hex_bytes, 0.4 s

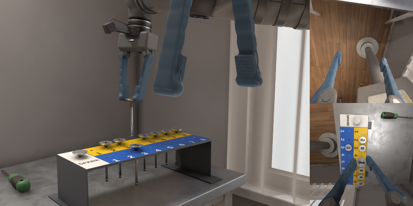R -61 104 877, -12 98 -14, -79 0 62, 31. L 65 29 382, 0 100 0, 75 0 66, 124. Camera 336, 0 14 99, 100 0 0

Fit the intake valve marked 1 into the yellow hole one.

A4F87D832800800800FDA800800800800800800000
